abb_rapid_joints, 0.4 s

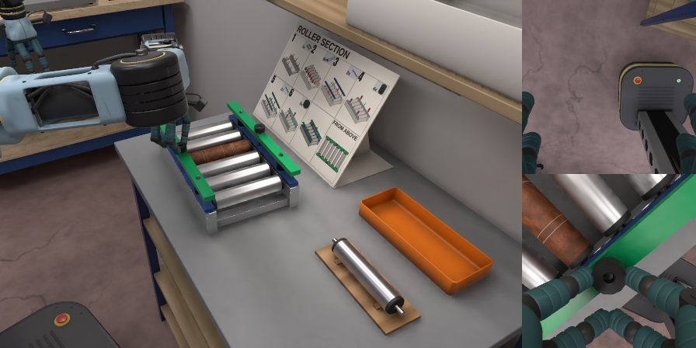R joints 106 53 -111 115 95 -78 -150, 430 -198 924, 0 0 -100, -87 -49 0, 19, tips 19 -17 130, 19 18 131, -19 5 127, -19 -5 127. L joints 105 86 -93 137 -81 97 -39, 330 291 993, 0 0 -100, 0 -100 0, 112, tips 19 66 131, 19 -66 131, -19 -66 131, -19 66 131. Torso joints 674. Base. Camera -51 -958 1482, 57 57 -59, 70 -71 0
T_ROB_R: MoveAbsJ [106.1,53.4,-111.5,115.0,95.0,-78.2,-149.7], vmax, fine, tool0;
T_ROB_R: g_MoveTo 18.8;
T_ROB_R: Set_thumb [18.5,-17.3,130.4];
T_ROB_R: Set_index [18.6,17.6,130.5];
T_ROB_R: Set_middle [-18.6,5.3,126.6];
T_ROB_R: Set_ring [-18.6,-5.3,126.6];
T_ROB_L: MoveAbsJ [104.6,86.0,-93.2,136.7,-81.0,97.0,-38.8], vmax, fine, tool0;
T_ROB_L: g_MoveTo 111.7;
T_ROB_L: Set_thumb [18.5,66.1,131.0];
T_ROB_L: Set_index [18.6,-66.1,131.0];
T_ROB_L: Set_middle [-18.6,-66.1,131.0];
T_ROB_L: Set_ring [-18.6,66.1,131.0];
Set_torso [674.2];
Set_base [0.0,0.0,0.0];

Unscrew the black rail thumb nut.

T_ROB_R: MoveAbsJ [106.2,52.4,-111.8,113.6,95.4,-78.0,-135.5], vmax, fine, tool0;
T_ROB_R: g_MoveTo 6.4;
T_ROB_R: Set_thumb [18.5,-18.5,130.4];
T_ROB_R: Set_index [18.6,18.7,130.6];
T_ROB_R: Set_middle [-18.6,6.4,126.7];
T_ROB_R: Set_ring [-18.6,-6.5,126.7];
Set_base [0.2,0.0,0.0];
